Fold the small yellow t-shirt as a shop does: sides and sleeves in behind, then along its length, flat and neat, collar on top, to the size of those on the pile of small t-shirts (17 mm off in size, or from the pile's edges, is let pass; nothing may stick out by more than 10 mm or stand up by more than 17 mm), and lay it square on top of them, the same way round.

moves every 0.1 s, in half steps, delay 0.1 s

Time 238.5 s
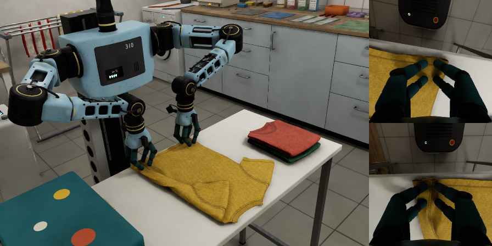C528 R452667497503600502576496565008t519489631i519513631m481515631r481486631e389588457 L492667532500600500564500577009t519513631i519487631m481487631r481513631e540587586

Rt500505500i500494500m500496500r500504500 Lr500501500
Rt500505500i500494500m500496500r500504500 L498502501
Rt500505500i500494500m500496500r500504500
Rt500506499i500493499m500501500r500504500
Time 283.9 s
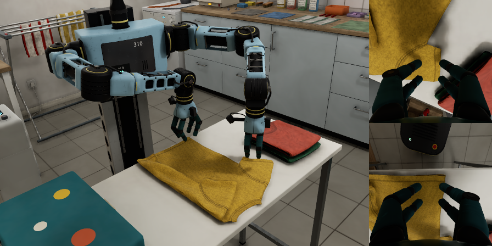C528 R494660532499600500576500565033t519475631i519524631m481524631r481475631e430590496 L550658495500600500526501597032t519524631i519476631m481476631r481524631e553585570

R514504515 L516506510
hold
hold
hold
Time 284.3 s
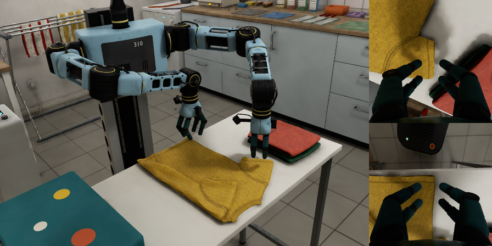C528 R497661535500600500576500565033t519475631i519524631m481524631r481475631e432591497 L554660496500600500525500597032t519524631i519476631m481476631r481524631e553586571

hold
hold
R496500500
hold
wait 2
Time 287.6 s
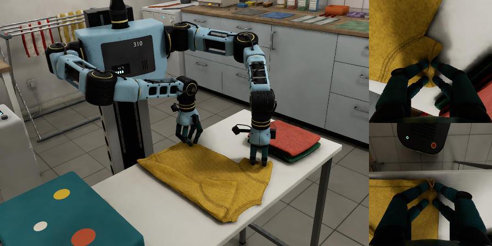C528 R494667532500600500576500565005t519491631i519512631m481510631r481490631e429594495 L553667492500600500525500597001t519507632i519491631m481490631r481511631e551590566

Ri500495500m500495500r500504500 Lt500498499i500506500m500505500r500494500
R498502501t500505500i500494499m500494499r500504500 Li500502499m500506499r500494499
Rt500500499i500493499m500493499r500505500 Lm500507499r500493499
Ri500497499m500493499r500506500 Lm500508499r500497499
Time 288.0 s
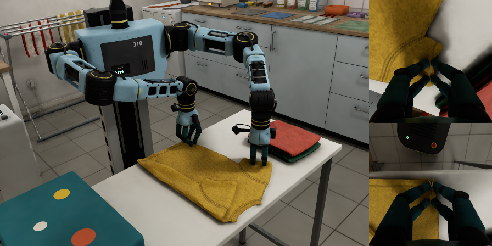C528 R494667532500600500576500565001t519493632i519510632m481508633r481491632e429594495 L552667492500600500525500597001t519508632i519491632m481492632r481508633e551590566

Rt500507497i500489495m500489495r500509496 Lt500490496i500513495m500512494r500487494
Rt500521490i500472483m500471482r500527483 Lt500479488i500531482m500529481r500469480
Rt500531480i500459467m500458464r500540466 Lt500469478i500543465m500542463r500457463
Rt500533476i500455460m500455457r500544460 Lt499466474i500545459m500545458r500455457
Lt499466475r500455458
Rm500456458 Li500544460m500544459
hold
Lr500456459
R497500499 L496496502496500497500
R496494500499500503500 L496484502495502494500e505484506
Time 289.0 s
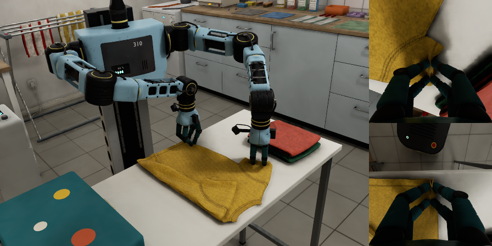C528 R494667532501600500576500565000t519494631i519509632m481506632r481492631e429594495 L552667492500600500525500597000t519507632i519492631m481493632r481507632e551590566

R496488500497500504500 L494470501490506489500
R496482500496500505500e506486504 L490456498487508484500
R495478498496500505500e506484504 L487450496486510480500
R493476499496500505500e506484504 L483446493485510479500t500467476
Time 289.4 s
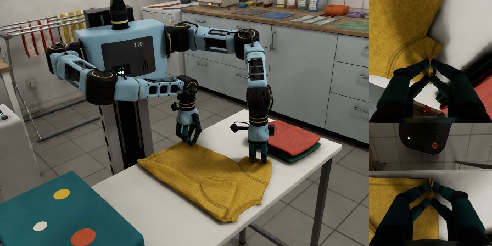C528 R494665532499600499576502565000t519494631i519509632m481506632r481492632e430592496 L552663492507600494528504596000t519506631i519492631m481493632r481507632e553585569

R492480497496500505500e503486501 L479448490486512476500
R494482496497500504500e503490501 L477454485486512476500
R495486494497500504500e503490501 L477458485487510480500
R494486496497500504500 L477464485488508481500
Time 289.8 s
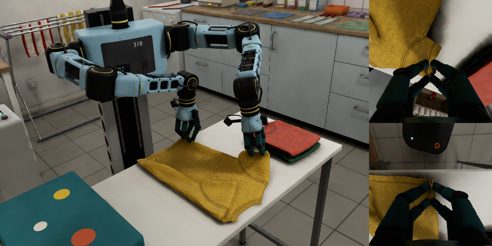C528 R493662531496600497576505565000t519493631i519509632m481506632r481492632e430590496 L549655490519597485535507593000t519506631i519491632m481493632r481506631e553581571

L482474491493506486500
R494494501 Lt499468477
hold
hold
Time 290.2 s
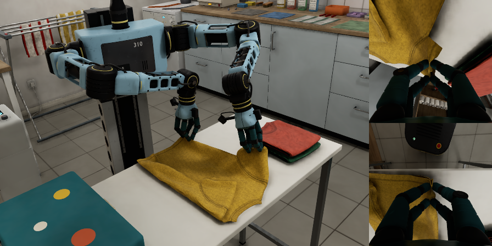C528 R492661531495600496576507565000t519493631i519509632m481506632r481492632e430589496 L547651488526595481539508592000t519506631i519491632m481493632r481506631e553580570

hold
Li500546459
Lr500457460
hold
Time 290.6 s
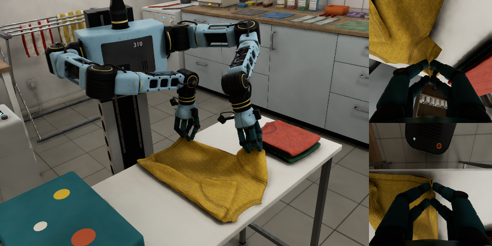C528 R492661531495600495576507565000t519493631i519509632m481506632r481492632e430589496 L547651488526595481539508592000t519505630i519491632m481492632r481505631e553580570

hold
hold
hold
R498500501
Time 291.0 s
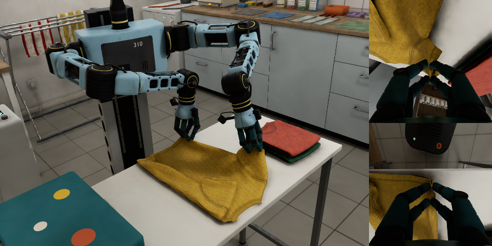C528 R492661531495600496576507565000t519493631i519509632m481506632r481492632e430589496 L547651488526595481539508592000t519505630i519491632m481493632r481506631e553580570

hold
hold
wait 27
R495496498 L491492496498506496500
R491492496503500496500 L484484490498512492500
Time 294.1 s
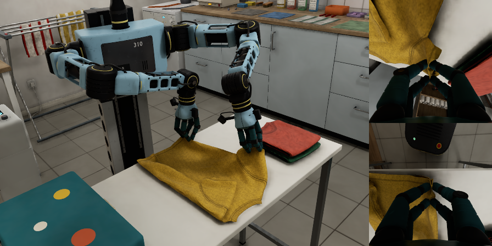C528 R492661531495600495576507565000t519494631i519509632m481506632r481492632e430589496 L547651488526595480539508592000t518503630i519491632m481492632r481506631e553580570

R487488493504500495500 L477478485498516487500
R487488491505500493500 L472476481499520485500
R487488491505500493500 L469476478499522485500
R486488489505500493500 L468476476499524485500
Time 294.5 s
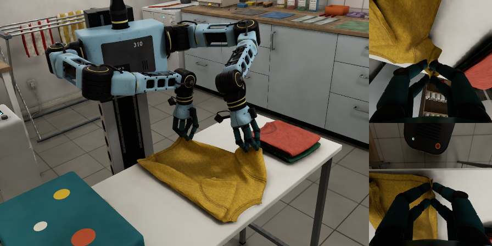C528 R491659529498600498576503565000t519494631i519509632m481506632r481492632e427589493 L543647485531592477549506587000t518503629i519491632m481492632r481506631e552578568

R484488490505500493500 L465476475499526485500
R483488488507500492500 L462478474498528483500
R482490487507500492500 L459480472499528485500
R480490488509500491500 L458484470499530485500
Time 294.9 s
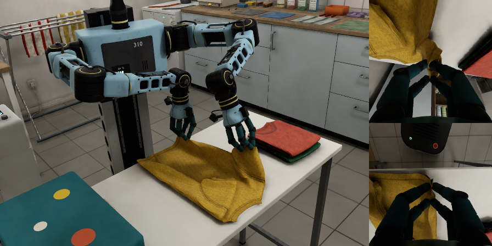C528 R489657527503600502576497565000t519494631i519509632m481506632r481492631e422588489 L538644480535589471562501579000t518503629i519491632m481492632r481506631e549577564

R480494488509500491500 L457488468503530487500
R480496488511500490500 L456492466503532489500e476490467
R481498485511500490500 L455498465506534490500
R479500486510500488500 L452502464509536491500
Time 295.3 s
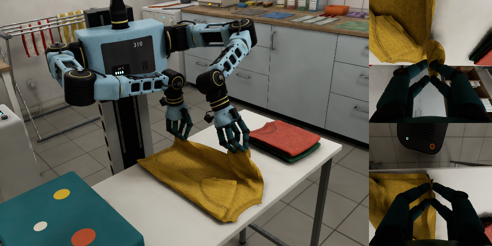C528 R486657525508599507575489565000t519494631i519509632m481506632r481492631e415589485 L531642474535588467574495567000t518503629i519491632m481492632r481506631e546575559

R479504486510500488500 L451510462511536490500
R479506486512500487500 L451516462513536491500
R479508486512500487500 L452520464513534491500
R481508485512500487500 L455524465516534492500
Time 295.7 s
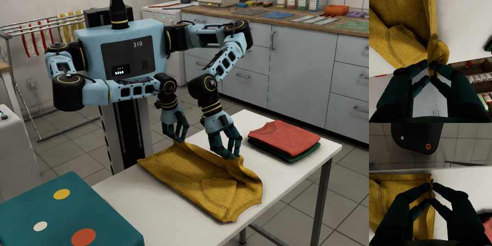C528 R483657523515598513574480564000t519494631i519509632m481506632r481492631e407591482 L524645468533588467586487550000t518503629i519491632m481492632r481506631e541576552

R483510488510500488500 L458526465516530492500t501471479
R484510490508500489500 L460528469516528492500
R487510491508500489500 L464530473516524492500
R487512493509500491500 L469532478518520491500
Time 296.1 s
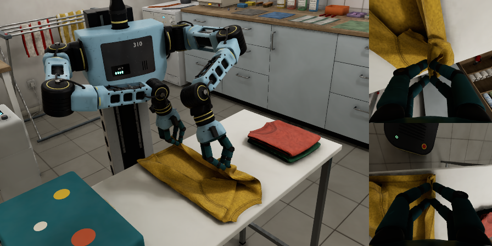C528 R481659521521596518573472563000t519494631i519509632m481506632r481492631e400594480 L518650462532590470592479534000t518503629i519491632m481492632r481506631e534579545

R490514494507500492500 L475536481519516493500
R490516494507500492500 L478538484521514492500
R493516495505500493500 L482540487521512494500
R494516496505500493500 L483540488521510494500
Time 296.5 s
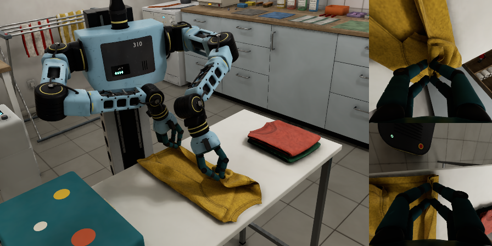C528 R479662520526594522571466561000t519494631i519509632m481506632r481492631e395597480 L514656459533592478593471523000t518503629i519491632m481492632r481506631e525584539

R495514498 L486536489520508494500
R495512498504500495500 L487532493517506494500
R496508500 L491522496512504496500
hold
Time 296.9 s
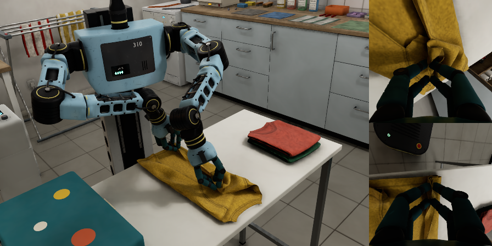C528 R479664519528593525570463561000t518494631i519509632m481506632r481492631e393598480 L512662458535593487593467516000t518503629i519491632m481492632r481506631e517589535

hold
hold
hold
hold
hold
